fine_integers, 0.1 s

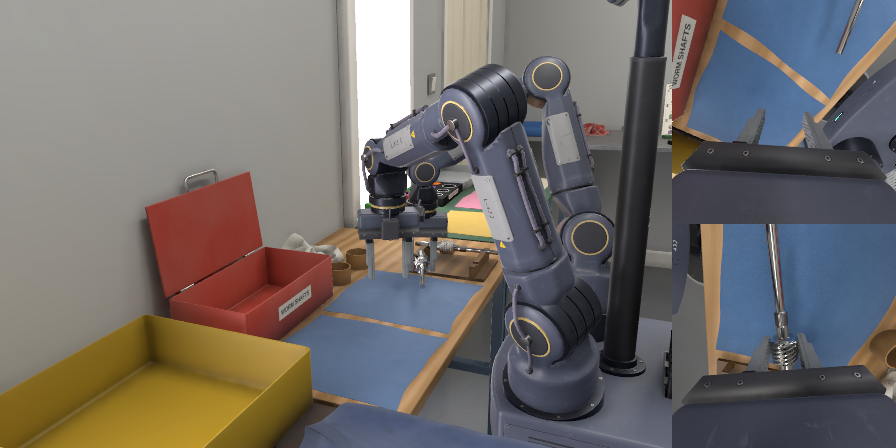R 399 -158 64, 0 0 -100, 94 35 0, 37. L 379 82 136, 0 0 -100, -87 -49 0, 54. Camera -61 1112 560, 45 -85 -28, -89 -46 -4
39898,-15820,6371,17943,25784,20,3669,37892,8178,13557,27098,-15852,48,5399

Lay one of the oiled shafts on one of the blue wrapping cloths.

39785,-14634,6108,19596,24561,12,0,36487,7963,13001,26151,-17360,32,4799
